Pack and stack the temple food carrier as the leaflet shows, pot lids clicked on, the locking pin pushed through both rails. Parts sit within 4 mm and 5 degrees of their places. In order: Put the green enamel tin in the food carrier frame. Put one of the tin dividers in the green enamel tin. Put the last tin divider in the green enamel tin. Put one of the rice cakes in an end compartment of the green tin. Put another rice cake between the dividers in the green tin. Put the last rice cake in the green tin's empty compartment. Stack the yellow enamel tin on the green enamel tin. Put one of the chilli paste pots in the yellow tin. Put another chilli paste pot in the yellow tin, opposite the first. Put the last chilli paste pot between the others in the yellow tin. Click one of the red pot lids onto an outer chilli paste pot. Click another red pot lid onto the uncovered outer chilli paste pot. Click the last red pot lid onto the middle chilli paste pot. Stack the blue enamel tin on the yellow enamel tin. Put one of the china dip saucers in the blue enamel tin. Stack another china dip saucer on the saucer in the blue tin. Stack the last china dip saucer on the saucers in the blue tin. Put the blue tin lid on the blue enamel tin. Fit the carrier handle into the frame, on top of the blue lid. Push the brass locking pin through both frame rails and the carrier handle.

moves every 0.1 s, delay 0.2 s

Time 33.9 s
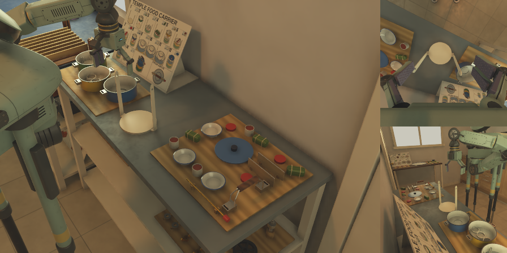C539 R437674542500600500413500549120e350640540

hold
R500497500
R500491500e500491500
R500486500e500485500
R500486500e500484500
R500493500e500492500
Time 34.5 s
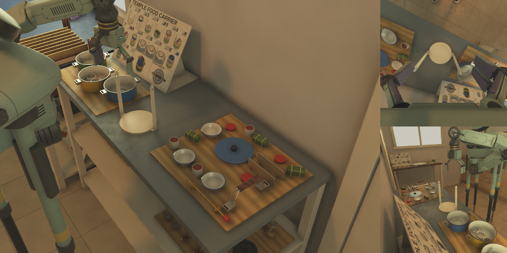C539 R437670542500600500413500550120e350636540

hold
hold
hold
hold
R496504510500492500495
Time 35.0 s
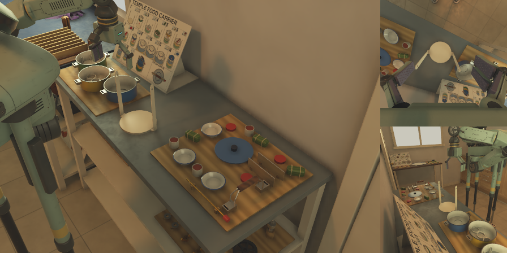C539 R437668542500600500413500550120e350634540

R492509521500482500486
R488515532500472500500
R485518540500466500482e487504495
R483519545500462500500e488505496
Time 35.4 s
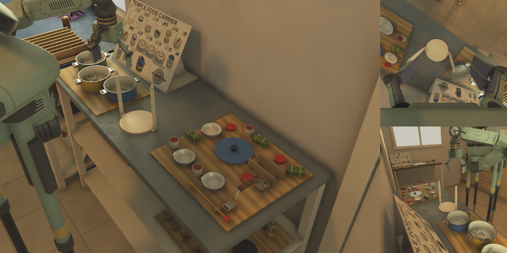C539 R434672550500600500404500528107e347634539

R484519545501462500486e491508499
R484519544501462500500e493508500
R483520545501461500484e496508502
R483520545501461500500e497516507
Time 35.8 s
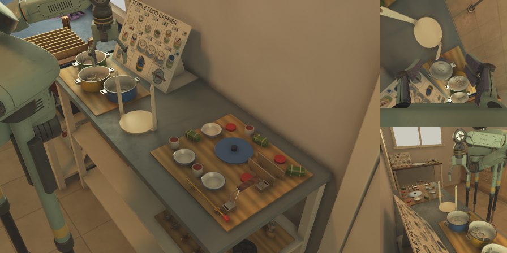C539 R427680568500600499404500473087e344637538

R484520545501461500485e499516508
R484520546501461500500e502509506
R484519545501462500484e504503504
R484519545501462500500
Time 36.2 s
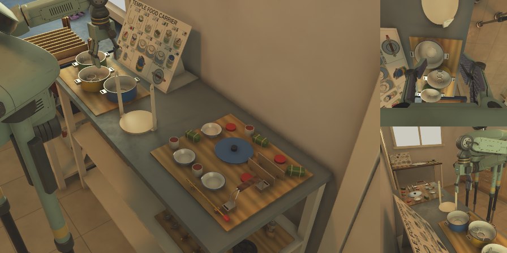C539 R419688587500600499433499425068e343643541

R484520545501462500485
R484520545501461500500
R483520545501461500485
R484520546501461500500
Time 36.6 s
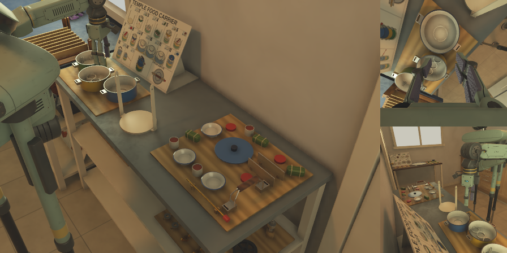C539 R412697606500600499483499401049e347645544

R484520546501461500484
R485519545501462500500
R484520545501461500486
R485520544501462500500
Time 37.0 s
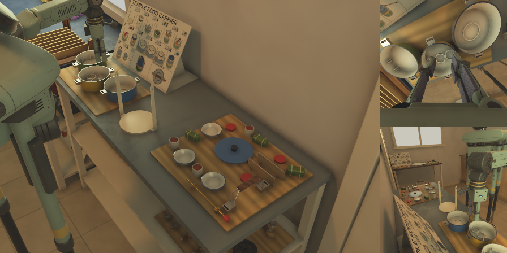C539 R405705625500600499539499408030e355650550

R486519542501465501490
R488515535501471501500
R492511526501479500500
R496506514502488500500
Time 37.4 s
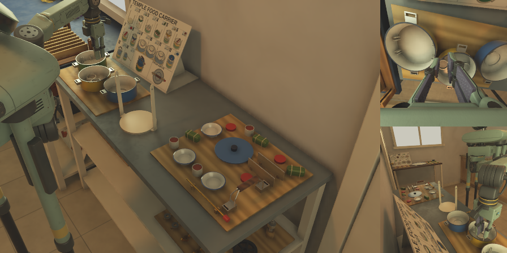C539 R398712642500600499578499438016e368658557

hold
hold
hold
hold
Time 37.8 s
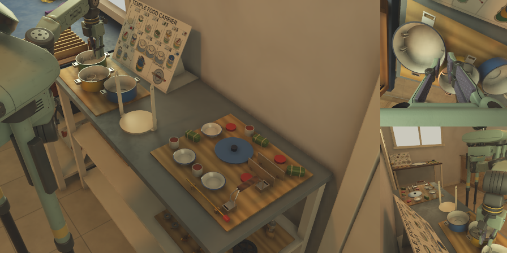C539 R397714645500600500584500446016e371659558

hold
R505507503500501500500
R508515505499502500500
R508522504
R504523502
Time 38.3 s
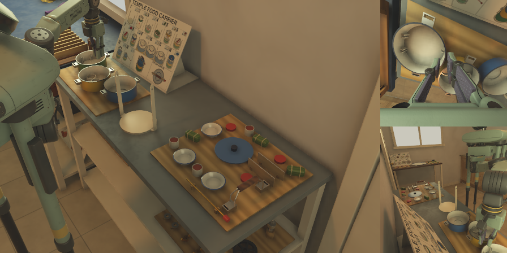C539 R398716646500600500584500445016e374661559

R501518501
R500514500
R500508500
R499503500
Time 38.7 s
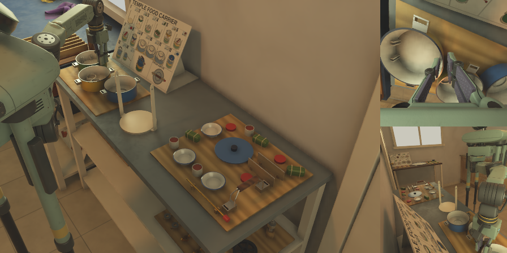C539 R400724647500600499583500445016e375665560

hold
R500500500500500500484
hold
hold
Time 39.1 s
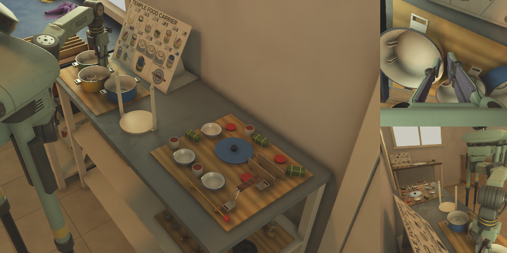C539 R400725647500600500583500445016e374666560

hold
R500500500
hold
hold
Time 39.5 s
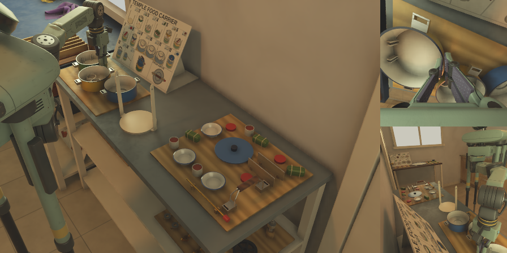C539 R400726647500600500583500445003e374666560

hold
R500492500
R500483500
R500476500
R500472500
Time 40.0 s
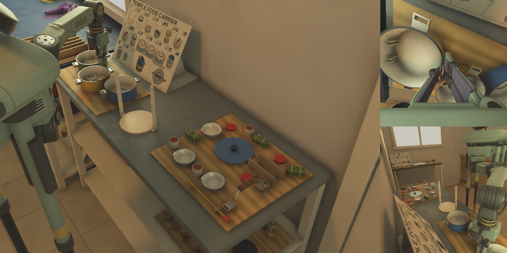C539 R400724647500600499583499445003e375664560

R501464497501501501500
R503457493501503501500
R506452486500505500500
R508452480500506500500
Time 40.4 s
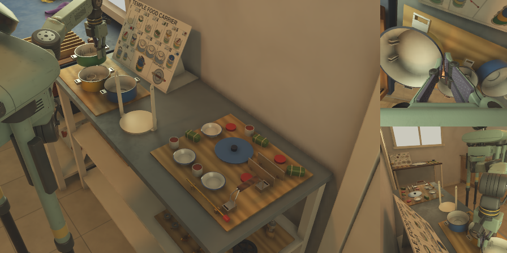C539 R400711646500600500583500444003e376657559

R511456474500508500500
R514461467500511500500
R516467462500513500500
R517472457499514500500
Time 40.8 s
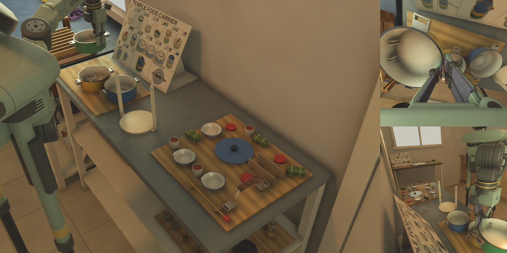C539 R404692637500600501577500436003e368646554

R518477455499514500500
R520481454499515500500e479489487
R521484452499516500500e481494489
R521487451499516500500
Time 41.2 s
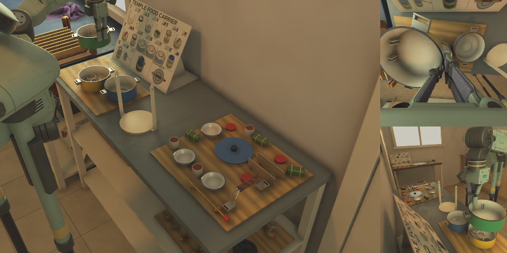C539 R412681619500600501562501422003e358638546

R520490450499516500500
R521491450499516500500e488504496
R521492450499516500500e491508500
R521493451499516500500
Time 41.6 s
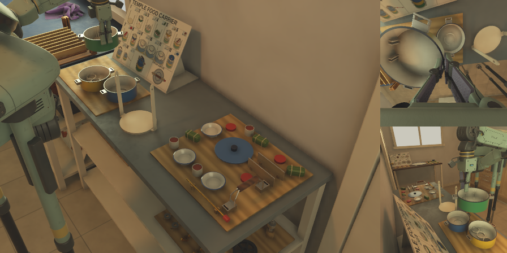C539 R420676599500600501542501409003e352636542

R521492451499516500500
R521492451500516500500
R521493450500516500500
R522494449499517499500
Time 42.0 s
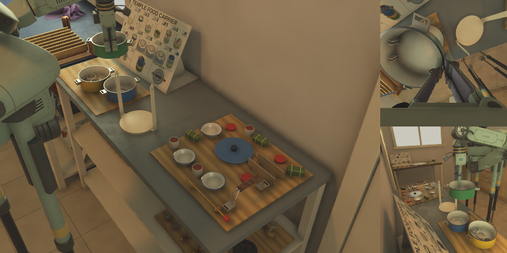C539 R429672578499600500521501402003e350635541

R521495451499516499500
R521497451499516500500
R521500451499516500500
R520503455499515500500
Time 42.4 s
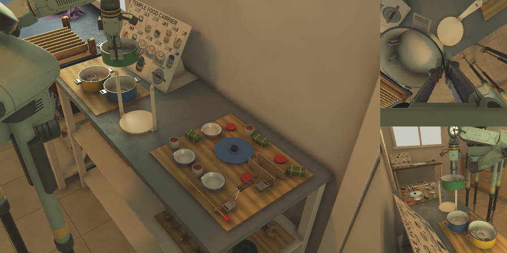C539 R438670557500600500497500400003e353633541

R515507466500511499500e513507510
R510510477500507499500e511516514
R505508490e506514511
hold
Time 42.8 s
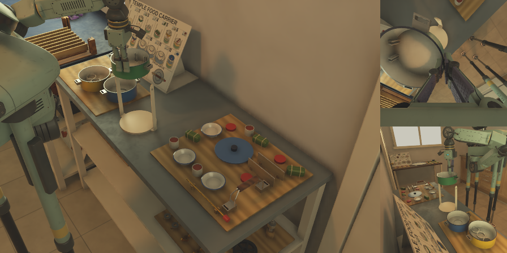C539 R445672541500600501478501402003e359636545

R500500499500500500500
hold
R500501500
R500509499501500500500
